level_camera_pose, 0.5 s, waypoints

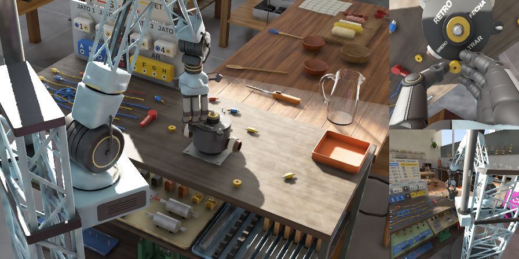R 28 1037 1626, 0 100 -1, 23 -1 -97, 23, tips 0 -22 175, 30 19 177, 0 24 178, -30 19 177. Base. Camera 2010, 2 56 83, 100 -4 0
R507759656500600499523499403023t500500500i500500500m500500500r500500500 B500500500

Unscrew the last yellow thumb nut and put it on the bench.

R506759656500600500589500454007t500517494i500491498m500485496r500492498
